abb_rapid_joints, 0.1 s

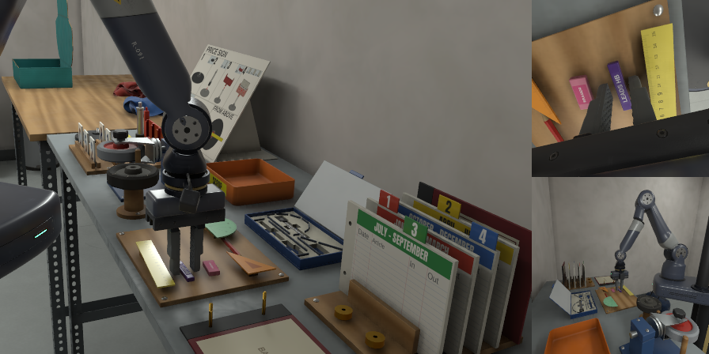R joints -25 44 108 0 28 70, 387 153 16, 0 0 -100, -71 -70 0, 22. Torso joints 520. Base. Camera 720 -579 426, -26 91 -31, 95 29 5
MoveAbsJ [-24.9,43.8,108.4,-0.1,27.9,70.3], vmax, fine, tool0;
g_MoveTo 21.9;
Set_torso [520.0];
Set_base [0.0,0.0,0.0];

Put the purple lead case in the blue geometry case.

MoveAbsJ [-24.9,43.7,108.4,-0.1,28.0,70.4], vmax, fine, tool0;
g_MoveTo 9.3;
Set_base [-0.1,0.0,0.0];
